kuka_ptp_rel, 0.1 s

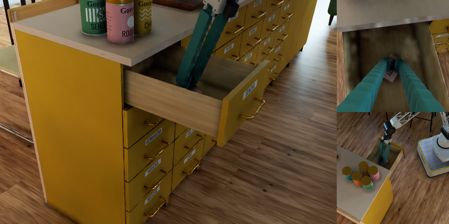R joints -8 16 101 10 45 -27, 896 172 73, 30 17 -94, 49 -87 0, 15. Torso joints 95. Camera -88 478 575, 83 -21 -53, -22 -98 4

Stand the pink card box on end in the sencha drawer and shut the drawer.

PTP_REL {A1 -0.78, A2 -0.79, A3 0.73, A4 -2.04, A5 -0.62, A6 4.52}
GRIP(49.6)
